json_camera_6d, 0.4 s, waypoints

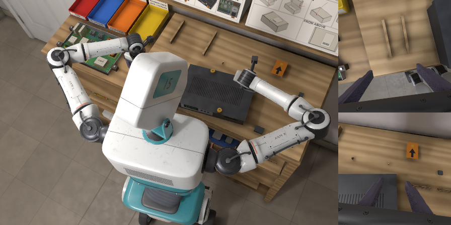R 380 -131 1527, 33 -2 94, 87 40 -30, 64. L -114 -170 1601, 10 44 89, 85 43 -30, 128. Base. Camera 1448, -10 -44 -89
{"right": {"position": [0.380, -0.131, 1.527], "rotation": [0.371, -0.918, -0.143, 0.869, 0.397, -0.295], "gripper": 0.064}, "left": {"position": [-0.114, -0.170, 1.601], "rotation": [0.520, -0.789, 0.327, 0.848, 0.433, -0.304], "gripper": 0.128}, "base": [0.000, 0.000, 0.000]}

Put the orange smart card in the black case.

{"right": {"position": [0.511, -0.193, 1.596], "rotation": [0.364, -0.919, -0.148, 0.873, 0.393, -0.290], "gripper": 0.064}, "left": {"position": [-0.114, -0.170, 1.601], "rotation": [0.520, -0.789, 0.327, 0.848, 0.433, -0.304], "gripper": 0.128}, "base": [0.000, 0.000, 0.000]}
